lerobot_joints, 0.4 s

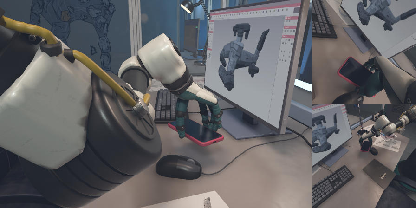R joints 17 36 78 2 -75 60, 467 -577 88, 0 -2 -100, 43 -90 2, 69, tips 16 8 125, 20 92 128, 4 91 125, -13 91 121, -27 91 109. Torso joints 357. Camera -91 -410 342, 95 -12 -30, -13 -99 -3
{"j1.pos": 17.1, "j2.pos": 35.9, "j3.pos": 77.7, "j4.pos": 1.8, "j5.pos": -75.4, "j6.pos": 60.2, "grip.pos": 72, "thumb_x.pos": 16.1, "thumb_y.pos": 8.1, "thumb_z.pos": 124.6, "index_x.pos": 20.3, "index_y.pos": 92.4, "index_z.pos": 127.6, "middle_x.pos": 3.9, "middle_y.pos": 91.3, "middle_z.pos": 125.2, "ring_x.pos": -12.6, "ring_y.pos": 90.7, "ring_z.pos": 121.5, "little_x.pos": -27.1, "little_y.pos": 90.8, "little_z.pos": 108.6, "t1.pos": 357.3}

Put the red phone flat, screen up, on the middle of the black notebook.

{"j1.pos": 19.0, "j2.pos": 28.3, "j3.pos": 83.2, "j4.pos": 4.2, "j5.pos": -71.2, "j6.pos": 39.0, "grip.pos": 56, "thumb_x.pos": 14.5, "thumb_y.pos": 35.2, "thumb_z.pos": 120.7, "index_x.pos": 20.4, "index_y.pos": 84.2, "index_z.pos": 128.5, "middle_x.pos": 3.8, "middle_y.pos": 77.4, "middle_z.pos": 123.6, "ring_x.pos": -11.8, "ring_y.pos": 84.3, "ring_z.pos": 121.6, "little_x.pos": -27.5, "little_y.pos": 92.5, "little_z.pos": 108.6, "t1.pos": 357.3}
